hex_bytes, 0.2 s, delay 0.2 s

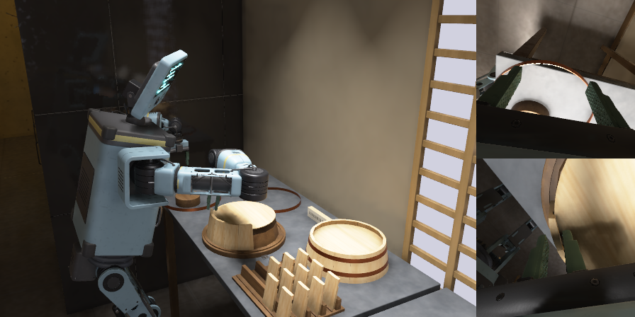R -114 744 1605, -17 99 -1, 98 17 5, 21. L -323 753 2154, 0 100 -2, 89 0 46, 88. Base. Camera 884, 0 32 95, 100 1 0

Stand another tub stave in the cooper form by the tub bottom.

5B892F7D97FF7E674EC9380080080080080080032D800800800
